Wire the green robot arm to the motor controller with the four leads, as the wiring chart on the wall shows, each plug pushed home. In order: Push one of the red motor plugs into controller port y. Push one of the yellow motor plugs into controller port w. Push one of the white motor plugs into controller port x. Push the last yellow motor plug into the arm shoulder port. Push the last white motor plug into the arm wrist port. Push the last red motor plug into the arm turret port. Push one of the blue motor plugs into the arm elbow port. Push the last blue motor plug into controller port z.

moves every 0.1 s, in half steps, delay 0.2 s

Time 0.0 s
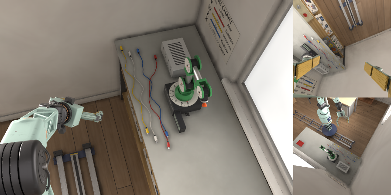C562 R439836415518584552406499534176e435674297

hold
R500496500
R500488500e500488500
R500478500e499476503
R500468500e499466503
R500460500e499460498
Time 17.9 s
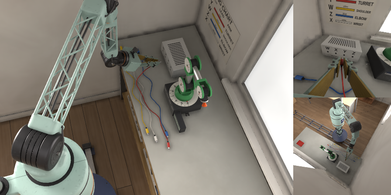C562 R531911532579556527532500405013e462747500

R522512507
R514502503501500502500
R507500502
hold
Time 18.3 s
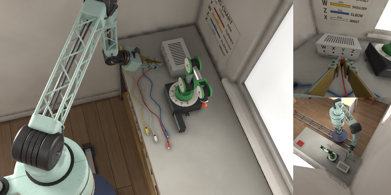C562 R536915533580555523528500404013e464751500

hold
hold
R508498503500502500500
R518498508500506500500
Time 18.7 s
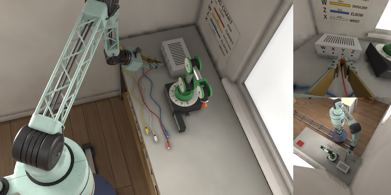C562 R536915533580555523528500404013e464751500

R523498508
R520498507
R515500505
R512500504
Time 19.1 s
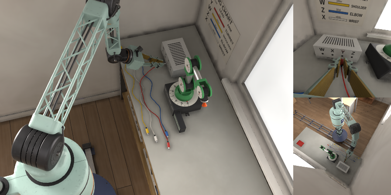C562 R540914535581555521525500403013e466751499

R512500504
R514500503
R515500505
R515500505
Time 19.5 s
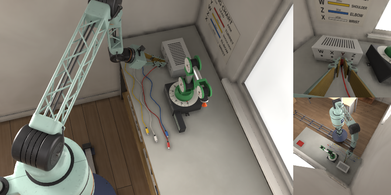C562 R543914535580556521525500403013e468751499

R515500505
R517500506
hold
hold
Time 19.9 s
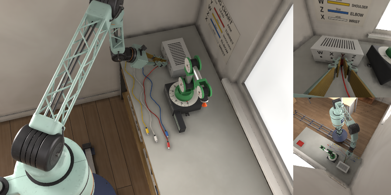C562 R544914536580556521525500403013e470751498

R505498502
R500498500
R497498499
R497500499
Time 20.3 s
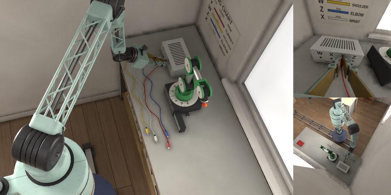C562 R545915536580556521525500403013e470751498

hold
R497498499
hold
hold
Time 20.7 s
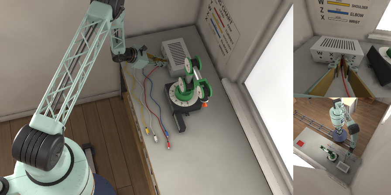C562 R545915536581555521525500403013e470752498

R497498499500500500514
R497498499500500500510
hold
hold
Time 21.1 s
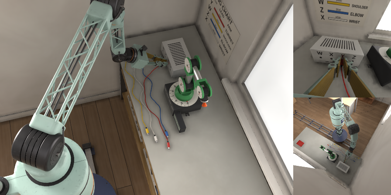C562 R545914536580556521525500403023e470751498

hold
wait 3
R484484498
R467470493498496501500
R448464499500486500500
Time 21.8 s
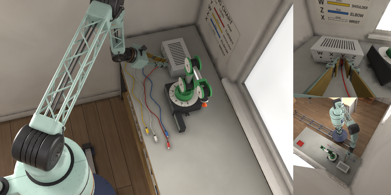C562 R544914536580556521525500403023e468750498

R441470503500476500500
R444480511500468500500
R451490512500464500500
R456502515500462500500
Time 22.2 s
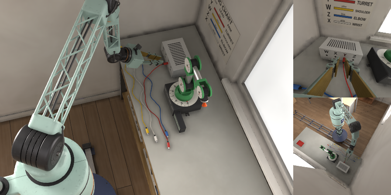C562 R533906536577555532538500408023e464742498

R457502517500462500500
R458502519501462502500
R460504518501460502500
R459504516501460502500
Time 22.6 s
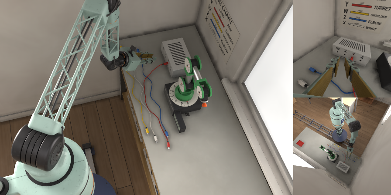C562 R523906539566556551562499421023e468741496

R460502518503458503500
R460502518503458503500
R462502517501458502500
R460504518501458502500
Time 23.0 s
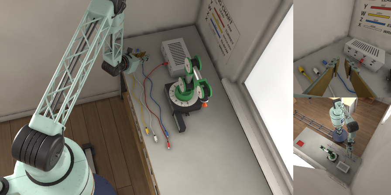C562 R513906543549556567581499441023e476742493

R460502518501458504500
R460502518501458504500
R460502518501458504500
R460504518501458504500
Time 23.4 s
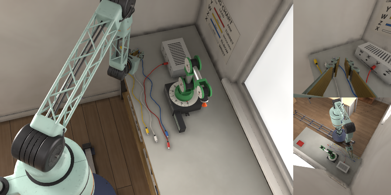C562 R504907547529556577594498466023e485742489

R462502517501456504500
R462500517501456504500
R462502519501458504500
R457506521501458504500
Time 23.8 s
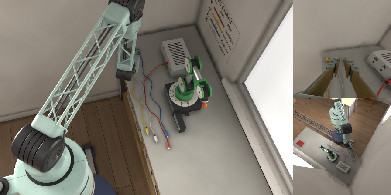C562 R495907551506556583600498494023e493742485

R455510522500462504500
R460520524500470504500
R464528523501476502500
R477530518
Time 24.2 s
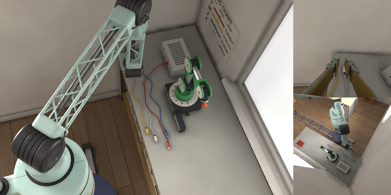C562 R486909556484556581598499520023e497744483

R489524511501494502500
R496514506
R501508502
hold
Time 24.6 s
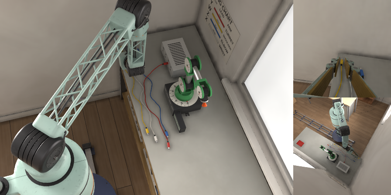C562 R481914560476556580596500529023e497750485

hold
hold
R498508511
R498518522
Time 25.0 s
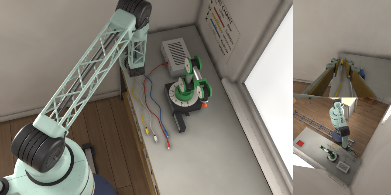C562 R481915560476555580596500529023e497750485

R495524526
R495522519500502500500
R497522514
R499520509
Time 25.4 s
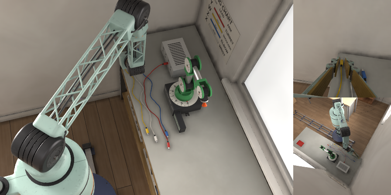C562 R480918564476555580596501529023e495755487

R500514506
R500510504
R498508501
hold
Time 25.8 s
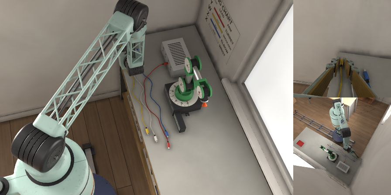C562 R480922566476555580596501528023e494758488

hold
R500500500499500498477
hold
hold
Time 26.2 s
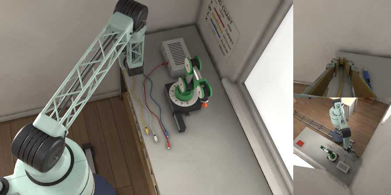C562 R480923566477555580596500528023e494759488

hold
hold
hold
hold
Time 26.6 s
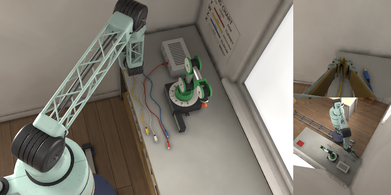C562 R480923566477556580596500528013e494758488

hold
R506478498
R516458496500504500500
R521446494498516501500
R524448495500526500500
R526458494500534500500
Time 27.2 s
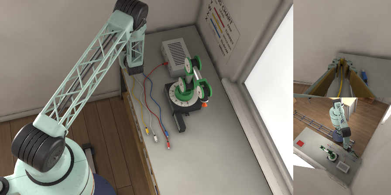C562 R482917565479556581597500525013e493751487

R528470494500538500500
R531482492501540497500
R533488491501542497500
R533494491501542497500
